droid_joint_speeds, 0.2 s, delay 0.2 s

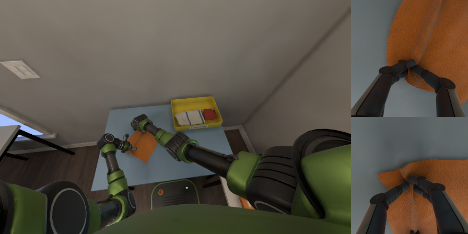R joints -40 39 36 15 -38 148, 581 204 799, 6 -7 -100, -48 -88 3, 2, tips 0 -8 144, 12 6 147, -12 15 144. L joints 22 -3 97 37 -107 57, 440 287 799, 18 0 -98, -24 -97 -5, 1, tips 0 16 143, 12 3 145, -12 -8 144. Torso joints 674. Base. Head -8 56. Camera 104 -8 1668, 55 -8 -83, -14 -99 0

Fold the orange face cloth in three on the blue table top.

[0.00, -0.01, 0.03, -0.01, -0.01, 0.01, 1.00, 0.000, 0.000, 0.000, 0.000, 0.000, 0.000, 0.000, 0.000, 0.000, 0.00, -0.01, 0.01, 0.00, 0.00, 0.00, 1.00, 0.000, 0.000, 0.000, 0.000, 0.000, 0.000, 0.000, 0.000, 0.000, 0.079, 0.000, 0.000, 0.00, 0.00, 0.00]
